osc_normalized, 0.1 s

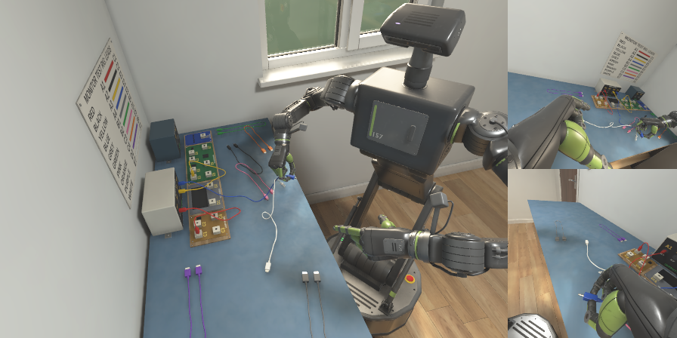R 256 -283 94, -5 43 -90, 100 9 -1, 1, tips 16 34 107, 18 56 110, 7 45 63, -10 43 56, -22 41 51. L 448 82 288, -49 -71 -50, -82 57 0, 72, tips 15 12 123, 15 -106 124, 6 -43 75, -10 -40 66, -22 -39 60. Base. Camera 946 264 898, -52 -56 -65, -68 73 -9

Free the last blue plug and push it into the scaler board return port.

[0.036, 0.033, 0.001, 0.001, 0.001, 0.037, 1.00, 0.000, 0.000, 0.000, 0.000, 0.000, 0.000, 0.000, 0.000, 0.000, 0.000, 0.000, 0.000, 0.000, 0.000, 0.000, 0.000, 0.000, 0.000, 0.000, 0.000, 0.000, -0.50, 0.000, 0.000, 0.000, 0.000, 0.000, 0.000, 0.000, 0.000, 0.000, 0.000, 0.000, 0.000, 0.000, 0.000, 0.000, 0.000, 0.000, -0.030]
